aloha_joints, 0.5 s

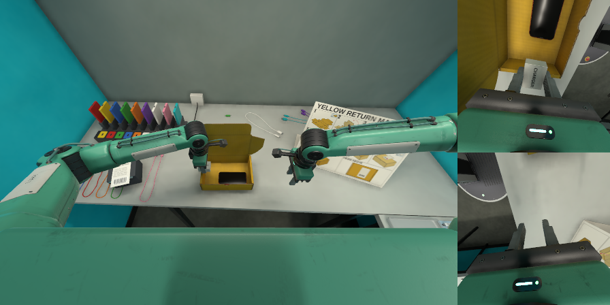R joints 95 54 -123 129 73 -65 -13, 412 -244 153, -1 0 -100, 100 0 -1, 35. L joints 56 34 -80 109 61 -90 -19, 489 107 106, -1 -1 -100, -100 2 1, 39. Torso joints 773. Base. Head 0 55. Camera 128 -1 732, 57 0 -82, 0 -100 0
[0.983, 0.593, -1.391, 1.901, 1.070, -1.563, -0.324, 0.36, 1.653, 0.948, -2.155, 2.246, 1.271, -1.143, -0.223, 0.32, 0.773, 0.000, 0.000, 0.000, 0.001, 0.962]

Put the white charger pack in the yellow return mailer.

[0.983, 0.527, -1.394, 1.866, 1.057, -1.580, -0.272, 0.33, 1.653, 0.949, -2.155, 2.247, 1.270, -1.142, -0.223, 0.32, 0.773, 0.000, 0.000, 0.000, 0.001, 0.961]
